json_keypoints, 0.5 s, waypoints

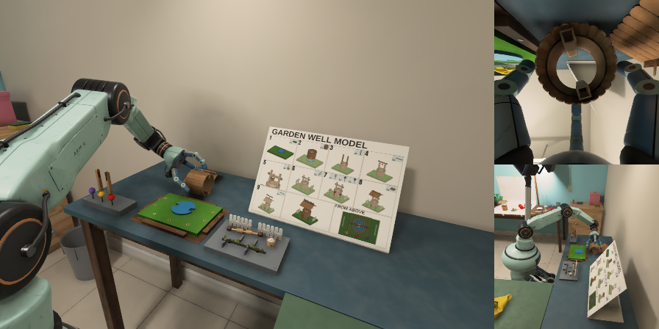R 557 33 80, -1 -91 -42, 86 -23 46, 108, tips 0 -76 147, 63 36 146, -33 19 146. Base. Camera -148 -398 454, 87 31 -37, 35 -94 4
{"arm": {"points": [558.9, 141.3, 130.1, 502.3, 47.0, 50.3, 611.9, 18.0, 108.9], "thumb": [0.0, -75.6, 146.6], "index": [62.6, 36.0, 146.1], "middle": [-32.8, 18.6, 146.4]}, "base": [0.0, 0.0, 0.000]}

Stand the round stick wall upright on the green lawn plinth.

{"arm": {"points": [558.8, 141.7, 123.2, 505.7, 46.0, 45.9, 608.5, 19.5, 99.8], "thumb": [0.0, -66.6, 148.6], "index": [52.6, 31.0, 148.1], "middle": [-32.9, 18.5, 146.4]}, "base": [-0.1, 0.0, 0.000]}
